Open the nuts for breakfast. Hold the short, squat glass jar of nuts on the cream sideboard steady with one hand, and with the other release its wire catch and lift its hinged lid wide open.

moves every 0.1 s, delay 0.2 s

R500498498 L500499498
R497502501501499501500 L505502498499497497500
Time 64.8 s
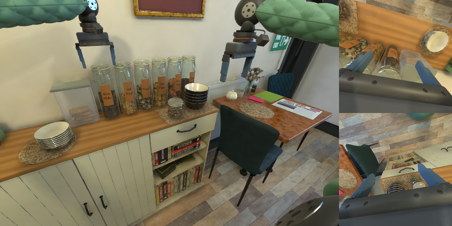C532 R560548385500600500411500454110e661519313 L419540409500600500412500453110e365503295

R493509504503497503500 L514507498498492491500
R490514507505496504500 L519512498497488487500
R489515508505495504500 L521514499497487486500
R488515508505495504500 L521513498497487486500
R488515507505495505500 L521512498497487486500e498520508
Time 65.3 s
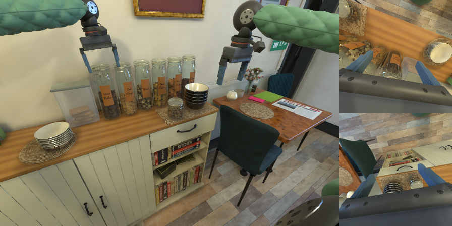C532 R556553388495600505414498449110e661524316 L427545409515599497420511441110e363509297

R489515507505495505500 L521511498497487486500
R490515508505495505500 L522511499497487486500
R489515508505495505500 L521511499497487486500
R488515508505495504500 L521512499497486486500
R488515507505495504500 L521512499497487486500
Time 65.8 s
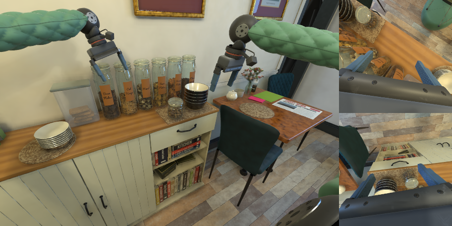C532 R551561393486598513419496441110e662534319 L438552409539592498440524423110e358518298

R489514507505495504500 L521512499497487486500
R490514508505496505500 L520511500497487486500e494523503
R490514508505495505500 L521511500497487486500e494524503
R489514507505495505500 L520512500497487486500e494525503
R489515507505495505500 L520514500497487485500e493528502
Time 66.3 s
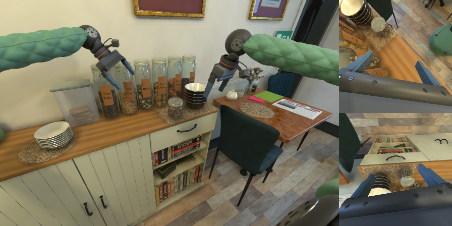C532 R546569397478596519424496435110e662541322 L448558410558581504464530412110e354527297

R489515507505495504500 L519514500497487485500e494527502
R490515507505495504500 L519514500497487486500
R490515506505495504500 L521515500497487486500
R490515507505495505500 L520516501497487486500
R490515507505496505500 L519518501497487486500
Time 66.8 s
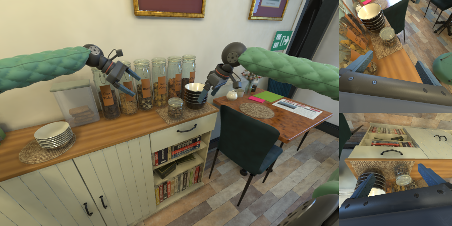C532 R539578402468592525432496427110e662552324 L460567410576563517496529404110e348540296

R490515507505496505500 L518519501497487486500
R489515506505495505500 L519522501497486486500
R490514506505495504500 L519523501497486486500e500527503
R491513506505495504500 L518525501497487486500e500527502
R491513506505495504500 L518528501497487486500e503530505
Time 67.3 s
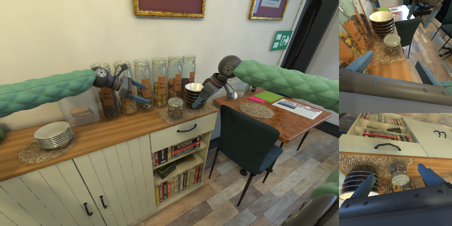C532 R533587407459586529438497421110e662557325 L470578412583545533526521406110e345552294

R491513506505496505500e499487501 L518532501497487486500e504531506
R492511505504496504500e498485502 L518532501497487486500
R493511503504496503500e497486503 L516533501497487487500
R494508503504497503500e496478503 L515529501498488488500
R496505501503498503500e497481502 L511521500498491491500
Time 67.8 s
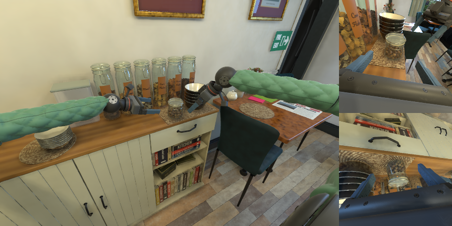C532 R528594411450581532445499417110e662555325 L479595413582527550550506414110e345564296

R499501500e496484503 L506510499499496495500
R501499498e498488502
Re498488502
hold
hold
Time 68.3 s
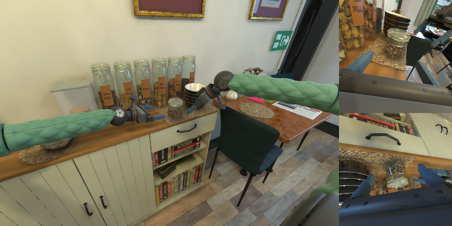C532 R527596413448579533446500416110e662555326 L482601414580521556557500418110e347569297

hold
L499498498
R502497496 L499497497
R502496495
L500497498
hold
